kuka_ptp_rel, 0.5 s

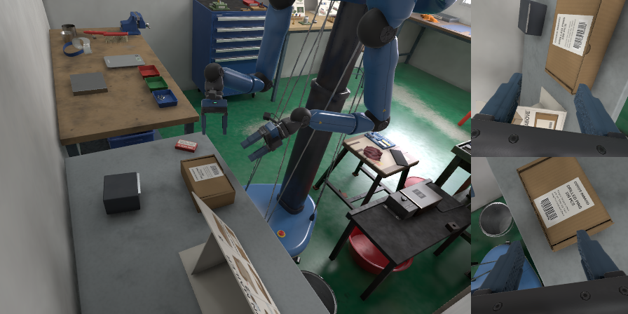R joints -8 -2 118 29 -94 132, 462 -52 976, 26 53 -81, 90 -44 0, 70. L joints -23 -31 130 -16 -41 109, 420 114 984, 85 -17 -50, -49 10 -87, 70. Torso joints 747. Base. Camera 975 703 1621, -50 -59 -64, -81 57 11

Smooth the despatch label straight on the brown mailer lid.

R: PTP_REL {A1 0.77, A2 -0.26, A3 0.74, A4 0.33, A5 -0.75, A6 -0.36}
L: PTP_REL {A1 -0.07, A2 0.01, A3 0.00, A4 -0.10, A5 -0.03, A6 0.10}
